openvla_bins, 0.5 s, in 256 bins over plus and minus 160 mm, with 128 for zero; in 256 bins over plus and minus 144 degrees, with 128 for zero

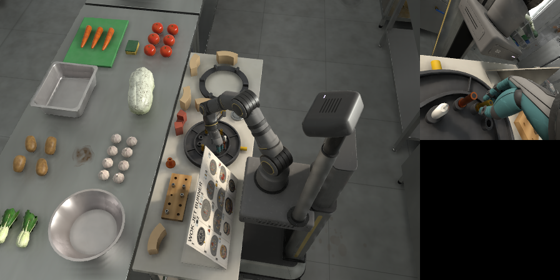R 40 39 1771, 1 56 83, 33 78 -53, 13, tips 12 27 106, 18 52 106, 3 53 105. Base. Camera 1560, -1 -56 -83

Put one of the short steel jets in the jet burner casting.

83 126 93 128 127 127 105 128 123 128 128 134 128 128 134 128 128 128 128
